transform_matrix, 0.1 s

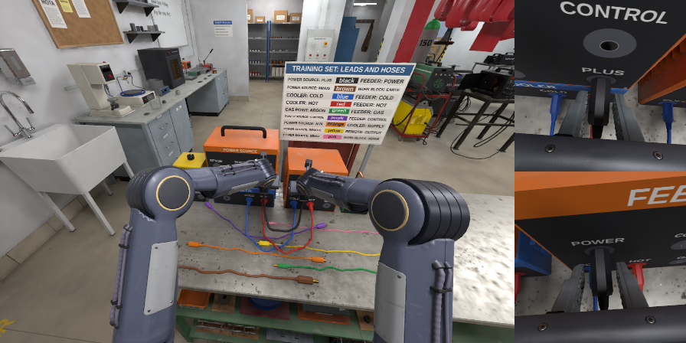R 669 -115 141, 63 -1 -78, 0 -100 1, 35. L 671 35 161, 62 -1 -79, -1 -100 1, 28. Base. Camera 62 8 690, 80 8 -59, 10 -100 0
right matrix: 0.781 -0.004 0.625 0.669 0.002 -1.000 -0.010 -0.115 0.625 0.009 -0.781 0.141; gripper: 0.035
left matrix: 0.787 -0.010 0.617 0.671 -0.003 -1.000 -0.012 0.035 0.617 0.008 -0.787 0.161; gripper: 0.028
base: 0.000 0.000 0.000

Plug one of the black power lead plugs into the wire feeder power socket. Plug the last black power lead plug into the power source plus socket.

right matrix: 0.782 -0.005 0.623 0.669 0.002 -1.000 -0.010 -0.115 0.623 0.009 -0.782 0.141
left matrix: 0.790 -0.009 0.613 0.669 -0.002 -1.000 -0.012 0.034 0.613 0.008 -0.790 0.162; gripper: 0.035
